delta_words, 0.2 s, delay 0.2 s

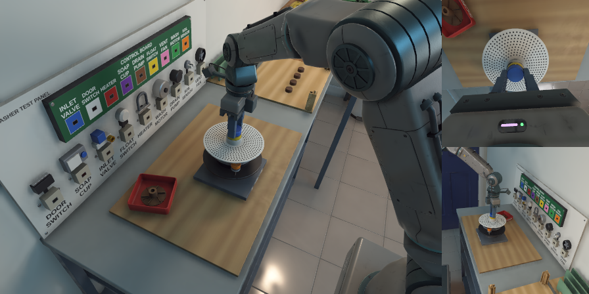R 58 507 606, 0 100 0, 44 0 90, 35. Base. Camera 1527, 3 69 72, 100 -4 0

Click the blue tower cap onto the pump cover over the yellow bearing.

R right 0 open 16 B500500500
